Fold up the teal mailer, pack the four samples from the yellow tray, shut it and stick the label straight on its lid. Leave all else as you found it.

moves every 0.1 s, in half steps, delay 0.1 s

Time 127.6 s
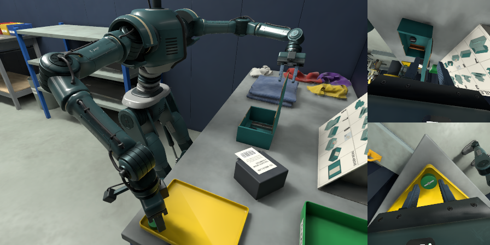C531 R483635345514599507457500590048e424544383 L616587483473577442588496454044e582539571

R500506500500498500500
R500502500500498500477
hold
hold
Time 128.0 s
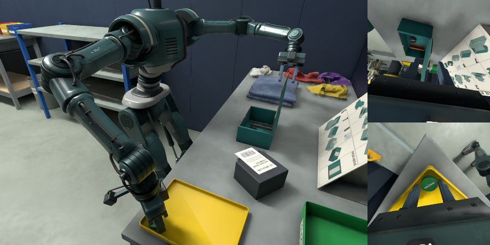C531 R483635345514599507456500590039e424544383 L616587483473577442588496454044e582539571

hold
R500496500
R500464500
R500432500
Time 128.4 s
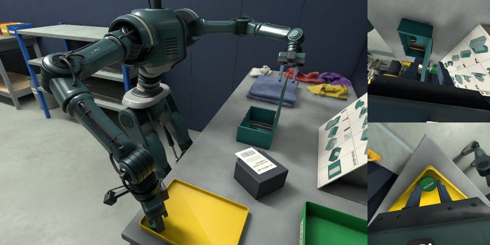C531 R483633345514599507456500590038e423543383 L616587483472577442588497454044e582539571

R500446500
R500480500
hold
hold
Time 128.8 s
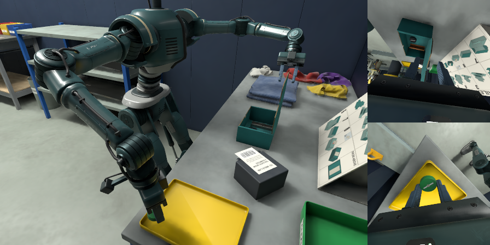C531 R483626345514599507456500590038e421541384 L616587483472577442588497454044e582539571

R517454517500510500500
R539414538500518500500
R559416558500522498500
R575448574500522498500
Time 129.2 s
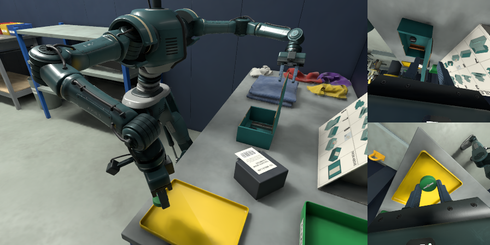C531 R490612352516599505466501594038e418538385 L616587483473577442588496453044e582539571

R587476584502522500500
R591490587502522500500
R589496587500522498500e549518479
R590498589500522498500e559518479
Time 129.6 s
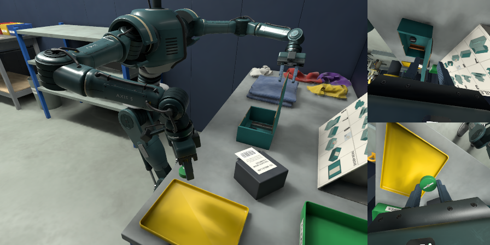C531 R508609371516599502482501598038e426542382 L616587483472577442588497454044e582539571

R589496587500522498500e567518479
R589498587502522498500
R589496587502522498500
R590496589500522498500
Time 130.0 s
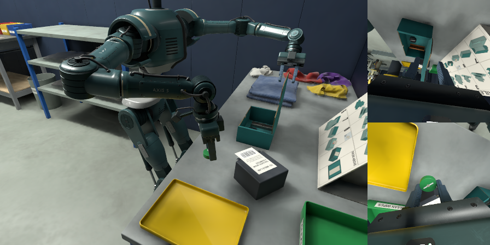C531 R527608390518598500497500600038e443546379 L616587483473577442588496454044e582539571

R589496587500522498500
R589496587500522498500
R589496587500522498500
R589496587502522498500e615518526
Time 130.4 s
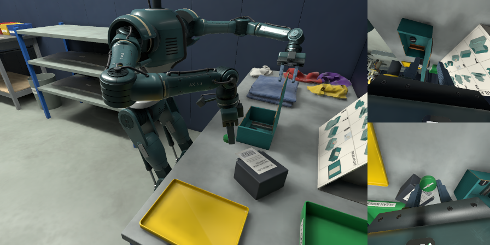C531 R546607409518598497514501599038e466552380 L616587483473577442588496454044e582539571

R589498587502522498500e616512536
R589498587500520498500e616506546
R590496589500520498500e612508557
R587494588500522498500
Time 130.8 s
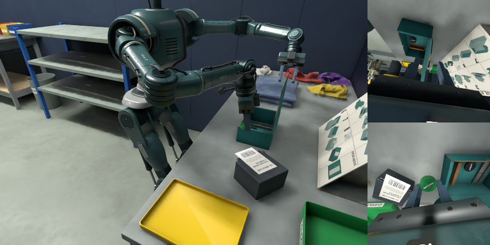C531 R565607428518598494529500596038e491554390 L616587483473577442588496454044e582539571

R587496588499522496500
R587500588499520496500
R585510584500520498500
R579530575500518498500
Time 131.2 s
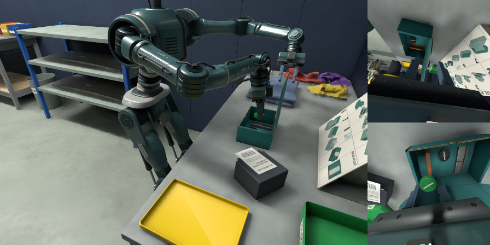C531 R583607446518598491544500590038e511556408 L616587483473577442588497454044e582539571

R555570545500512498500e541524568
R529602515e514540542
R512604498502502498500e498544523
R505586495
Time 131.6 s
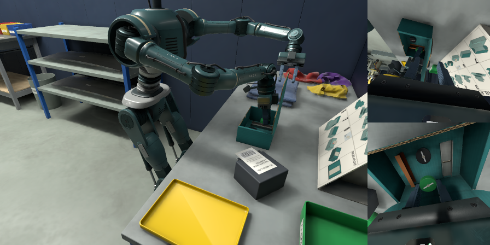C531 R591624453518598490549500587038e517562420 L616587483473577442588497454044e582539571

R501564496
R499548496
R500526498
hold
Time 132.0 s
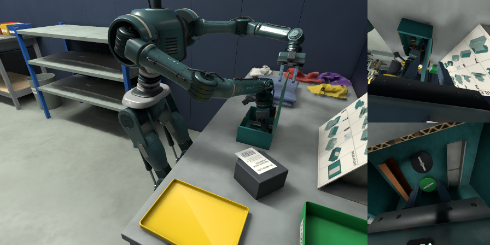C531 R591635452518598490549500587038e516567422 L616587483473577442588496454044e582539571

hold
R500502500500500500514 L510500510500502500500
R500494500500498500512 L516500519500506500500
R500458500500490498500 L511500516
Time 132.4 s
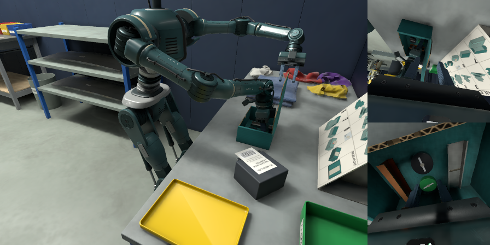C531 R591635452518598490549500587050e516567422 L618587485472577442588496452044e582539571

R502418500501484494500
R502396500501480492500e492454459
R497398496502476491494e492448457
R482414477502468491500e468462439
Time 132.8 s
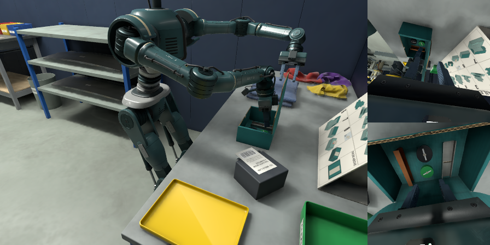C531 R591615452525597494535497593044e514558414 L618587486471577443587496451044e582539571

R461430456502460487500e442476419
R446448441503456485500e420486409 L500500498
R439464434503456485500e407490413
R436470430503454485500
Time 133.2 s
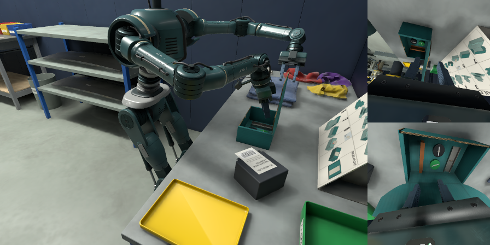C531 R581603441535593505505493600044e499555396 L618587486471577443587496451044e582539571

R435472433503454485500
R434472431503454485500
R439470432503452485500
R453470433505446485500
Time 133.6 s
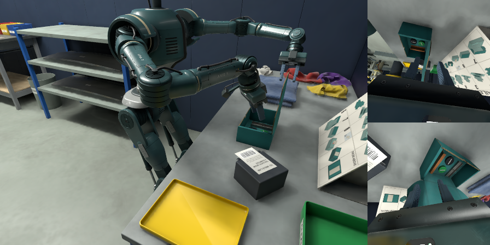C531 R568597426542589520470492595044e476553383 L618587486471577443587496451044e582539571

R474468436505442483500
R512470445504438479500
R543472456504434477500
R558474461504432477500
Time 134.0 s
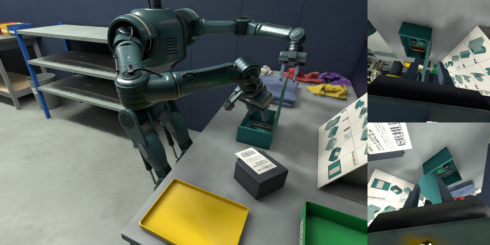C531 R569590414540581542431496572044e472553382 L618587486471577443587496451044e582539571

R556476463504438479500
R534484477501462486500
R513494492499486494500
R500500498
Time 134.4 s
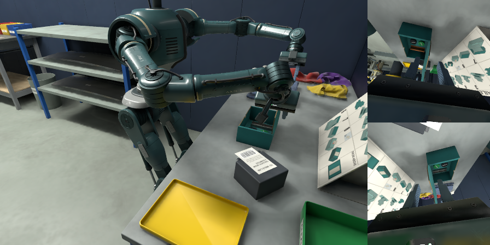C531 R576587409534576555413503549044e483554386 L618587486471577443587496451044e582539571

hold
R500502498500500500500
hold
R503508508500500500496 L497508494500500500496
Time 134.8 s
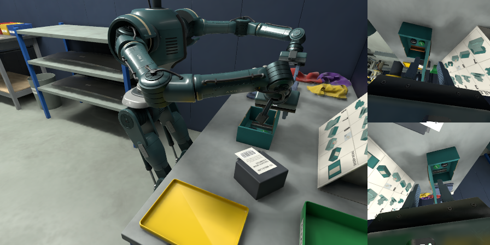C531 R576587409534576555413504549044e483554386 L618587486471577443587496451044e582539571

R511522518 L493524483
R517534527500500502500 L489536474500500502500
R520540529e516508509 L489538472e500510480
R518538529e516510509 L487536472
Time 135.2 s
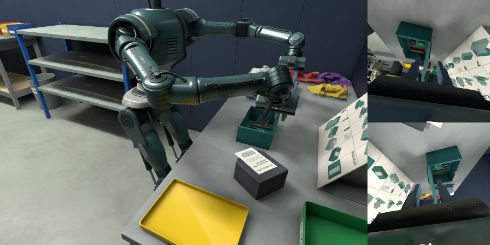C531 R579593414533577555413502549040e486556388 L616593481470576443587497451040e582542567

R518534529 L485536472500498500500
R515528524 L488530480
R508514511 L496514491
hold
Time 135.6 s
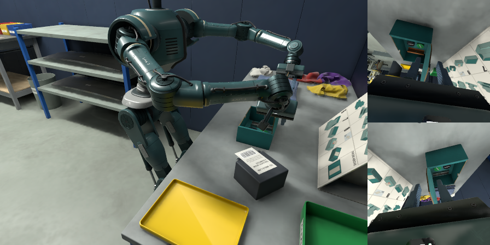C531 R582598418533577555413503549040e489558390 L614599477471576443588498452040e582544565

hold
R500500500500500502460 L500500500500500500460
hold
hold
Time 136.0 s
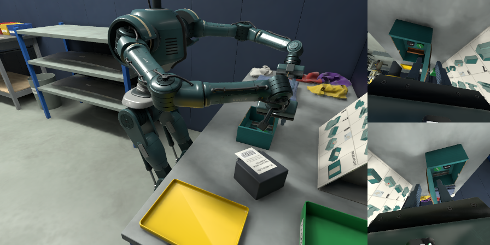C531 R582598419532577555413502549031e489558390 L614599477471576442588497452026e582544565

hold
hold
hold
hold
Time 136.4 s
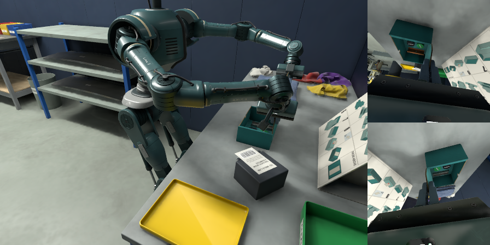C531 R582598419532577555413502549003e489558390 L614599477471576443588498452003e582544565

hold
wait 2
R498500500500510500500 L498500500500492500500
R492502503500524500500 L492502503500478500500
R489502508500534498500 L489502506500466500500
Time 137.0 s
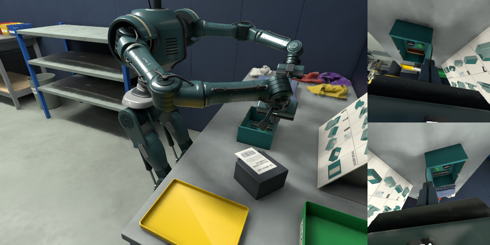C531 R582598419535577554415502553002e486559389 L614599477473576441590498456002e582543568

R488502510500538500500 L487502506500462500500
R490502510502538500500 L487502504502464500500e491478542
R490502510502538502500 L487504504502464502500e494472532
R490502510502538502500 L486504503502462502500
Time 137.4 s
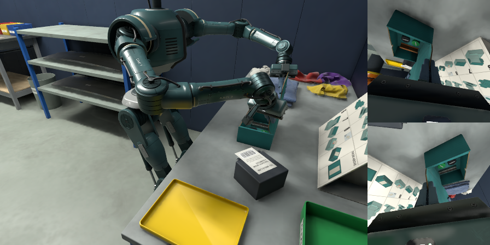C531 R579598421550576542433503574002e477559385 L611599478490576435598497482002e580540578

R492502512500536502500 L488504502502462500500
R492502512500536502500 L488504502502462500500
R494502513500538502500 L488504500502462502500
R494502513500538502500e500494498 L490504500502462502500
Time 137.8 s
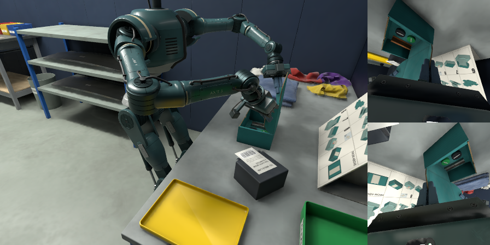C531 R578598423560575528455502589002e473558383 L608599478508575434600498509002e579533581

R496502513502538502500 L489504498502462500500
R496502513502538502500 L489504498502460500500e502468479
R499502514500538502500 L489504496502460502500
R501502514500538502500 L489504496502462502500
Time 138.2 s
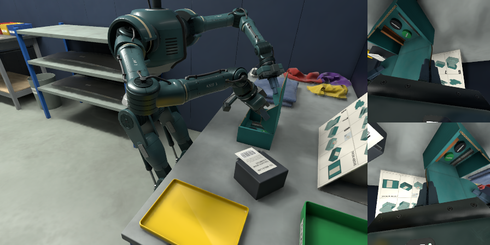C531 R577599426565575510482502598002e475559384 L605599478525575439593498536002e579528579

R501502514502538502500 L489502494500462502500
R501502514502536502500 L488502492500462500500
R503500514500536502500 L490502490500462500500
R503500516500538502500 L490502490500464500500
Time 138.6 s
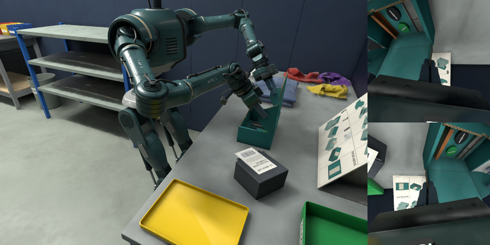C531 R576599429566575493510501600002e481563388 L602599476541575448580499561002e581531575

R505500515502538502500 L490500488500462500500
R505500515502536500500 L490500488500462500500
R505500515500536500500e546506530 L490500488500464500500e504504446
R507500515500536500500 L491500485500464500500e506502442
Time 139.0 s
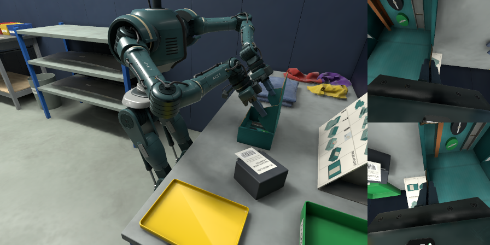C531 R577599432561575475538500592002e491566394 L600599474553575461559500581002e582534565

R507500515502534500500 L491500485500464500500e503504440
R503502514497526494500 L490502490497472494500
R492508514491512483500 L486508499491488483500
R486514515485500476500 L483514505487500474500
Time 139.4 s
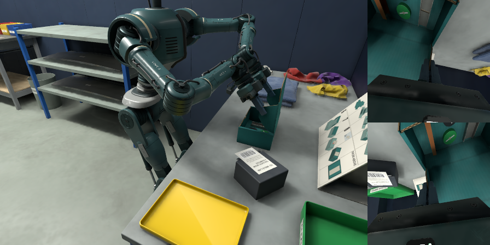C531 R578599434556572460558499581002e497568400 L599600472563573472539501592002e583536556

R484516515483496475500 L481516510486502470500
R484518513483494475500 L483518509486502470500
R484518511483494475500 L483520507486504470500
R486518511481494475500 L485520507486504470500e497534486
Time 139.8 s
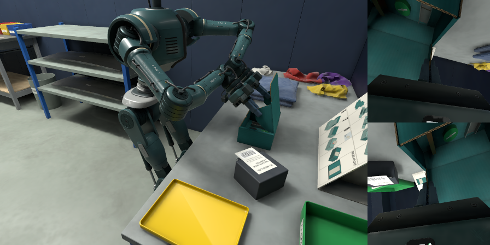C531 R574603436570554453557496582002e492574400 L595603474576554464541503591002e583544556

R486520511482494477500 L485522507488504470500
R488522510482492477500e491516504 L487522506489506472500
R490522510482492477500 L487524506490506469500
R489522508480492477500 L489526506490506469500e486562492
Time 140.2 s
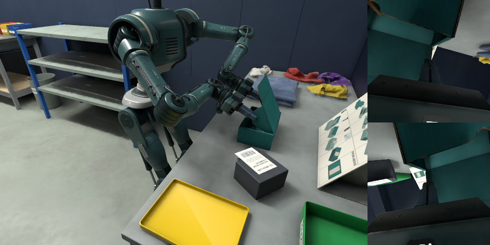C531 R571607437580533450554496584002e490578400 L592607476584533457544504589002e582551554

R489524508480492477500 L489526506490506469500e483572505
R493518507483492483500 L491522506493504475500e485556505
Le492528499
hold
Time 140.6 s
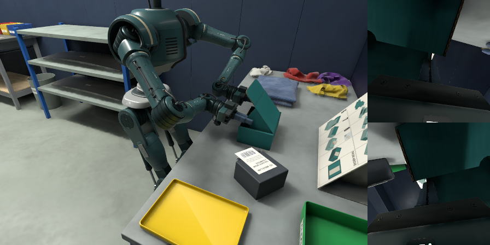C531 R569611438585513450551498586002e488581402 L591611478587514452548503588002e579562555

R503502506498498502500
hold
hold
L500504498504500499522
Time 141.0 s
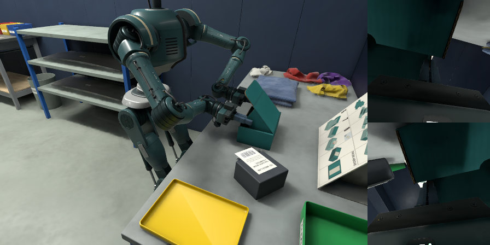C531 R569611438585513450551498586002e488582402 L591611478587514452548503588002e579562555

hold
hold
hold
R500500500
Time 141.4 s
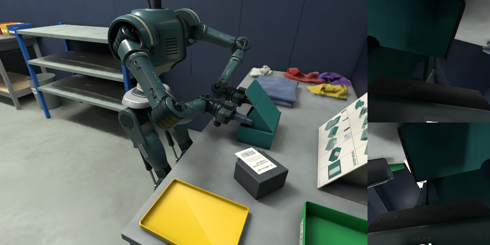C531 R569611439586514451550498587002e488582402 L590611477587514452548501588024e579562555

hold
L484496513502500500500e497510515
L453488533508502501500e490528545
L460480548519504505500e493510564
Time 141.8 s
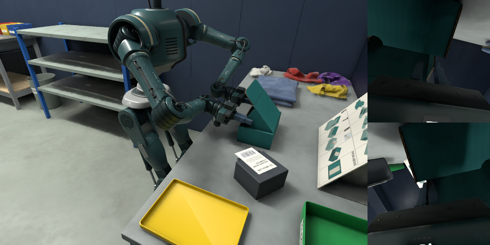C531 R569611438586514451550499587002e488581402 L586610480586515452549499587024e578565559

L501474551534506506500
L533468545544510506500
L539464538548512507500
L533458522547514510500
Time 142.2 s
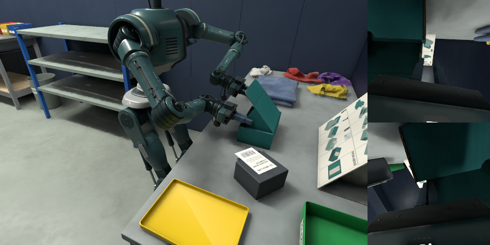C531 R569611438586514451550499587002e488581402 L589604490582533453555477580024e580553573

L525452506545516510500e504408524
L521450494543516510500
L519448490545518510500
L517446491545518512540
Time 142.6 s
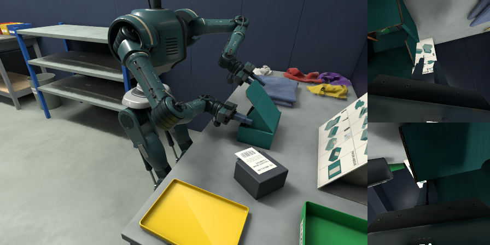C531 R569611438586514451550499587002e488582402 L594593490573553457567458561024e580534577

L514446489543518512540
L505452485541522513540e489422486
L496456478539526513533e488424478
L487460474537528516500e489434472
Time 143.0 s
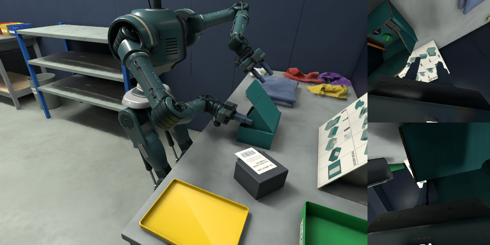C531 R569611438586514451550499587002e488581402 L595583487561570464579449535051e578517575

L485460472537528516500
L484462468537528516500
L481464463535530516500
L470476449534532518500
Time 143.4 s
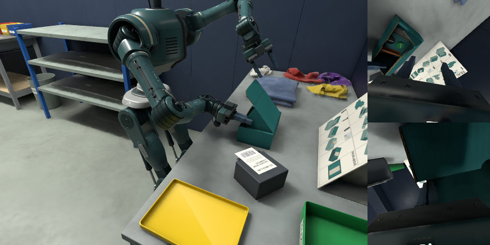C531 R569611438586514451550499587002e488581402 L592574480546585473588453503066e576507566

L458492428530534519500
L452502413528536519500
L451506409526536520500e490504392
L453504409526534520500
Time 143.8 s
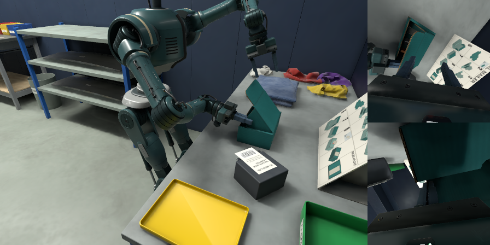C531 R569611438586514451550499587002e488581402 L583573463528594482590468472066e575506546

L453504409526536520500
L463516430519528515500
L482540467507514507500
L495554495e504522487
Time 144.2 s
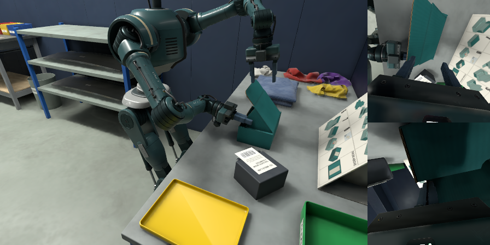C531 R569611438586514451550499587002e488581402 L576577448515598492586483451066e572512527

L495558505e506518499
L489556506e506518499
L487556508
L491558508
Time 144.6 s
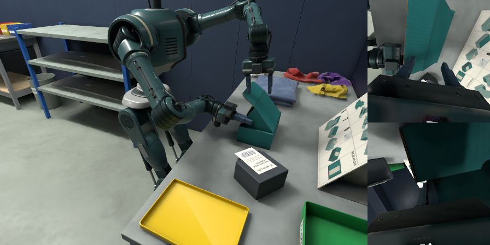C531 R569611438586513451550499587002e488581402 L573588450515598491586483451066e573515527

L504566501
L511556496500500498493
L513538496
L508520499
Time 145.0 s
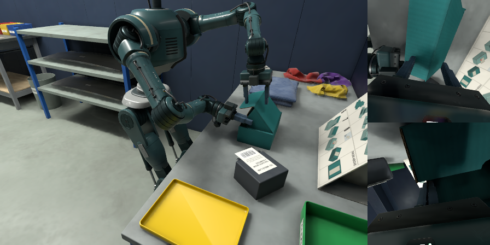C531 R570611438586514451550499587002e488581402 L573599450514599491586483451060e574521525

hold
hold
L504504499
hold
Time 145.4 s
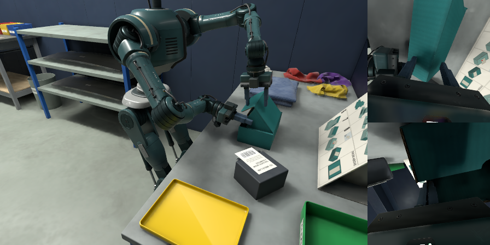C531 R570611438586514451550499587002e488581402 L574600450515599491586483451060e574522525

hold
hold
R498500502500500500515
R498500502500500500511
